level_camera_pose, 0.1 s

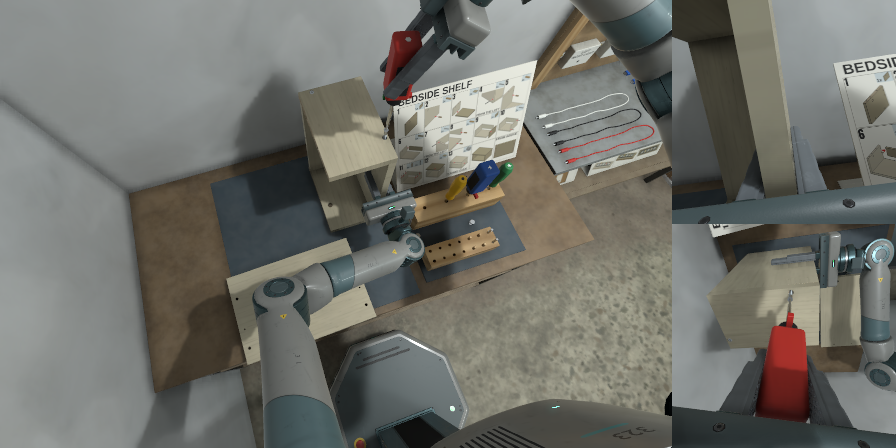R 93 436 421, -46 89 -2, 6 1 -100, 42. L 91 779 468, -32 -2 95, 95 0 32, 18. Base. Camera 1810, 0 94 35, 100 0 0
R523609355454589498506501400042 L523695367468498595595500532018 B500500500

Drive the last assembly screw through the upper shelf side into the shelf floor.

R523612356454589498506500400031 L523695367469501595595500531000
